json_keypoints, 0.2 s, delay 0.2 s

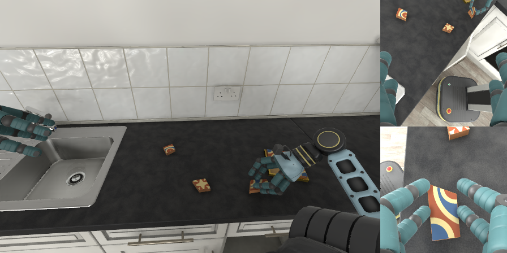R 266 -432 67, 41 57 -71, 81 -58 0, 29, tips 19 -23 131, 19 23 131, -19 24 131, -19 -24 131. L 518 22 310, -21 -75 -63, -94 -3 34, 112, tips 19 66 131, 19 -66 131, -19 -66 131, -19 66 131. Base. Camera 123 -54 520, 65 -49 -58, -60 -80 0
{"right": {"points": [216.7, -500.8, 152.3, 245.8, -418.2, 66.6, 285.7, -446.6, 66.7], "thumb": [18.6, -22.6, 131.2], "index": [18.6, 22.6, 131.1], "middle": [-18.6, 24.1, 131.1], "ring": [-18.6, -24.0, 131.2]}, "left": {"points": [543.4, 111.2, 385.6, 456.6, 19.7, 332.4, 580.2, 23.6, 287.0], "thumb": [18.6, 66.1, 131.0], "index": [18.6, -66.2, 131.0], "middle": [-18.6, -66.2, 131.0], "ring": [-18.6, 66.2, 131.0]}, "base": [0.0, 0.0, 0.000]}

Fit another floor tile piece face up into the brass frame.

{"right": {"points": [203.5, -507.1, 169.3, 257.6, -437.7, 84.1, 286.4, -477.2, 84.2], "thumb": [18.6, -22.7, 131.2], "index": [18.6, 22.7, 131.0], "middle": [-18.6, 15.0, 129.2], "ring": [-18.6, -15.1, 128.5]}, "left": {"points": [543.3, 111.4, 385.6, 456.5, 19.8, 332.4, 580.1, 23.7, 287.1]}, "base": [-0.1, 0.2, 0.000]}
